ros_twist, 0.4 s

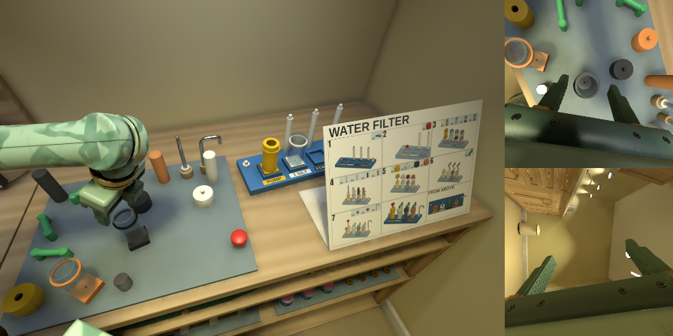R -191 -203 744, -79 54 29, 0 -47 88, 110. L 318 390 1014, -1 41 -91, 100 4 1, 63. Base. Camera 126 27 1425, 67 23 -71, 33 -94 0

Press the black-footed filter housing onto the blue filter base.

right_twist: {linear: {x: 0.000, y: 0.000, z: 0.000}, angular: {x: 0.00, y: 0.00, z: 0.00}}
right_gripper: {position: 0.110}
left_twist: {linear: {x: 0.000, y: 0.003, z: -0.012}, angular: {x: 0.00, y: 0.01, z: 0.02}}
left_gripper: {position: 0.063}
cmd_vel: {linear: {x: 0.000, y: 0.000}, angular: {z: 0.000}}
